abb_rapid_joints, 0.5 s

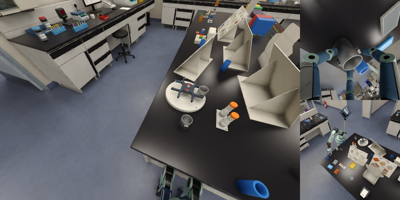R joints 75 30 89 37 33 -42, 208 -631 74, 28 -42 -86, 47 -72 51, 69, tips 0 -42 146, 37 21 146, -37 21 147. Torso joints 128. Base. Head 23 53. Camera 56 238 549, 55 23 -80, 39 -92 0
MoveAbsJ [75.0,30.5,88.6,37.5,32.7,-42.1], vmax, fine, tool0;
g_MoveTo 69.0;
Set_thumb [0.0,-42.3,146.4];
Set_index [36.6,21.4,146.3];
Set_middle [-37.1,21.2,146.6];
Set_torso [128.1];
Set_base [0.0,0.0,0.0];
Set_head [22.7,53.2];

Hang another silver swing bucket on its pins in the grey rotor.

MoveAbsJ [74.9,30.6,88.9,37.9,32.3,-42.5], vmax, fine, tool0;
g_MoveTo 60.7;
Set_thumb [0.0,-37.5,146.4];
Set_index [33.3,19.4,146.2];
Set_middle [-33.0,19.2,146.7];
Set_base [-0.1,-0.1,0.0];
